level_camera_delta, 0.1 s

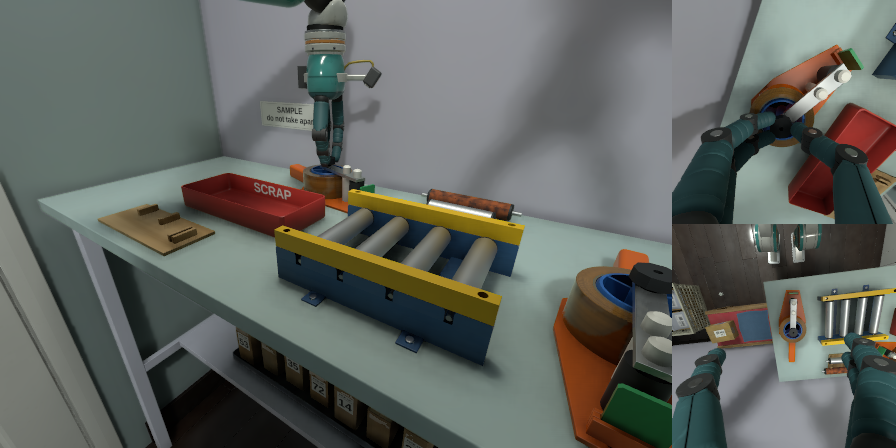R 218 -79 138, 0 100 -1, -79 0 61, 126, tips 0 -75 146, 12 74 147, -12 74 147. L -15 120 530, 0 100 -1, -19 0 -98, 16, tips 0 16 145, 12 -17 147, -12 -17 146. Base. Camera 189, 0 42 91, 100 0 0

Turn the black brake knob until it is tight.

R500500500 L500501499500500500504t500503500i500497500m500497500 B500500500
